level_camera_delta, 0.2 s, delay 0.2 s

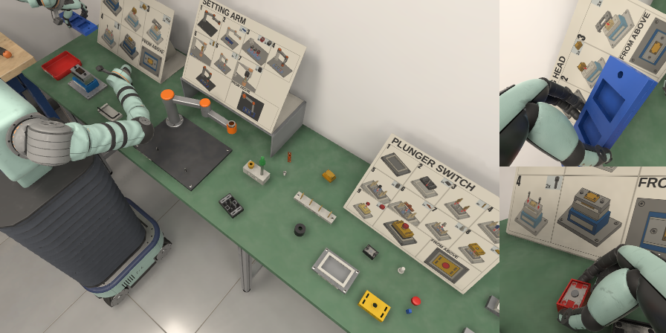R -559 1070 1137, -62 70 36, 51 0 86, 23, tips 13 14 104, 13 63 105, 5 37 62. L -620 797 1122, -26 94 22, -63 0 -78, 48, tips 14 -8 104, 17 -68 105, 3 -69 105. Base. Camera 1089, 0 85 53, 100 0 0

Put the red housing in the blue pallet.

R500487500500500500482t501522495i502480495m500500495 L500500500500500500485t500477497i500516497m500509498 B500500500
